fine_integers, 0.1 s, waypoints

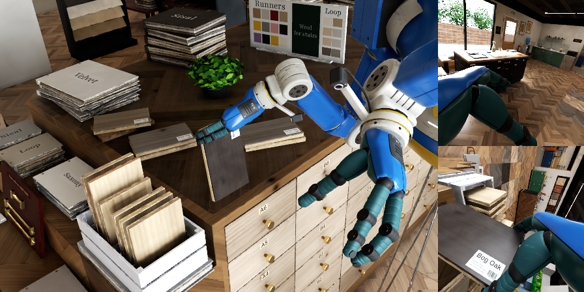R 490 -271 229, 40 -71 -58, 85 52 -6, 96, tips 18 -20 119, 21 111 121, 4 110 124. L 468 297 393, 79 14 -59, 9 -99 -12, 96, tips 15 12 123, 21 -106 124, 4 -106 125. Camera 660 679 765, -15 -84 -52, -97 22 -8
49021,-27098,22917,10667,19899,-6332,9600,1767,-1978,11921,2143,11134,12125,415,10980,12370,46788,29690,39292,-26771,-373,-13367,9600,1513,1194,12311,2122,-10563,12425,408,-10617,12530

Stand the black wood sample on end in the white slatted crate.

48506,-26990,24077,10479,19574,-6552,9600,1474,225,12422,1993,8598,12677,448,9580,12570,46881,29701,39240,-26772,-423,-13346,9600,1512,1192,12311,2123,-10561,12426,408,-10614,12531
